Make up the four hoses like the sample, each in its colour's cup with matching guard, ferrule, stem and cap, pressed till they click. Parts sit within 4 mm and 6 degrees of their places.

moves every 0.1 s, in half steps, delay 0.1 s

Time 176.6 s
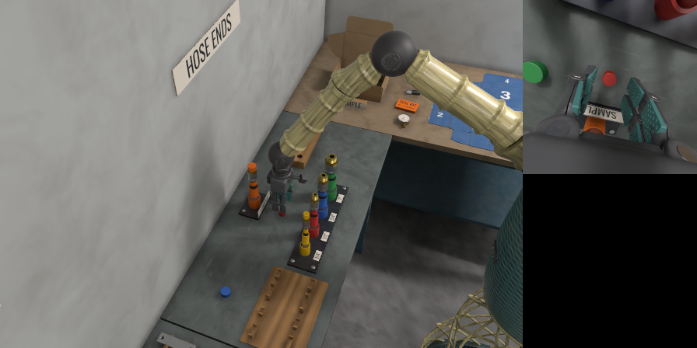C546 R509831535500600500462500407048e581679526

R500542500
R501530499
R501518499
R499506499
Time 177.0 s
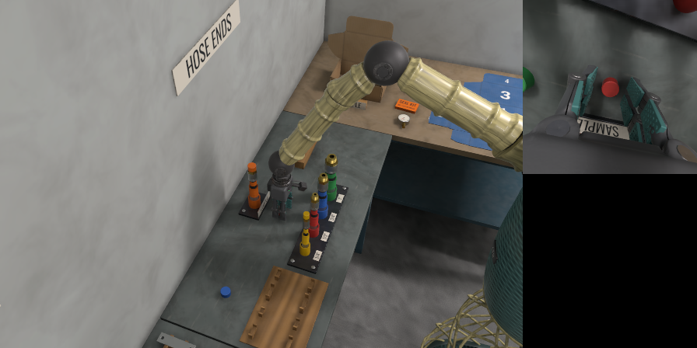C546 R509839535500600500462500407048e578685526

hold
R500500500500500500460
R500500500500500500460
R500500500500500500460
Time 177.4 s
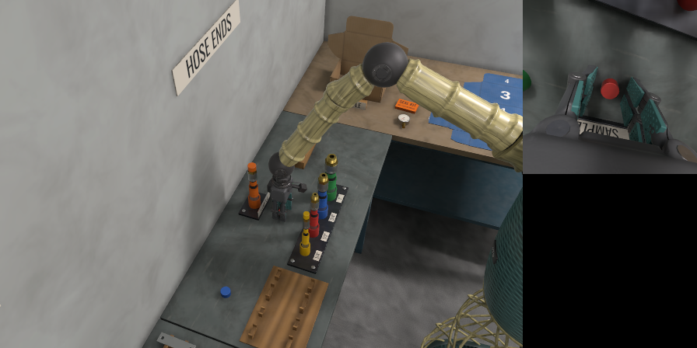C546 R509840535500600500462500407044e578685526

R500500500500500500465
hold
hold
R501496499
R501476499
